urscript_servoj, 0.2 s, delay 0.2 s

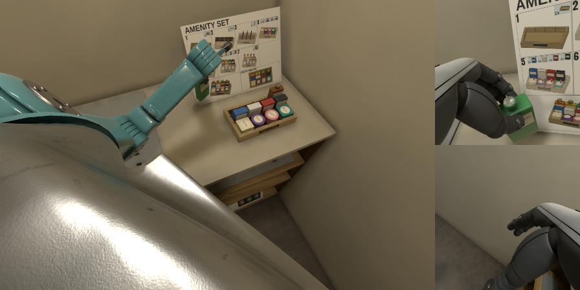R joints -44 -10 17 104 -3 -21 14, 138 -320 731, 0 0 -100, 88 -48 0, 96, tips 15 -12 123, 21 106 124, 4 106 125. L joints 18 30 -5 107 -9 -102 99, 476 453 1015, 40 3 -91, 5 -100 -1, 22, tips 16 -28 124, 24 -65 125, 7 -65 125. Torso joints 427. Base. Head 40 58. Camera 86 44 1469, 40 34 -85, 65 -76 0
servoj([-0.7607, -0.1798, 0.3025, 1.8138, -0.0596, -0.3592, 0.2421]) # right
rq_move(0) # right
set_thumb([0.015, -0.012, 0.123]) # right
set_index([0.021, 0.106, 0.124]) # right
set_middle([0.004, 0.106, 0.125]) # right
servoj([0.3099, 0.5216, -0.0803, 1.8687, -0.1646, -1.7789, 1.7321]) # left
rq_move(198) # left
set_thumb([0.016, -0.028, 0.124]) # left
set_index([0.024, -0.065, 0.125]) # left
set_middle([0.007, -0.065, 0.125]) # left
set_torso([0.427])
set_base([0.000, 0.000, 0.0000])
set_head([0.7016, 1.0159])

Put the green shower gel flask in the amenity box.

servoj([-0.7617, -0.1790, 0.3020, 1.8147, -0.0584, -0.3597, 0.2424]) # right
servoj([0.4599, 0.4401, -0.2329, 1.7217, -0.1151, -1.6011, 1.5948]) # left
rq_move(238) # left
set_thumb([0.018, -0.048, 0.117]) # left
set_index([0.023, -0.055, 0.122]) # left
set_middle([0.006, -0.054, 0.121]) # left
set_base([0.000, 0.000, 0.0003])
set_head([0.6994, 1.0155])
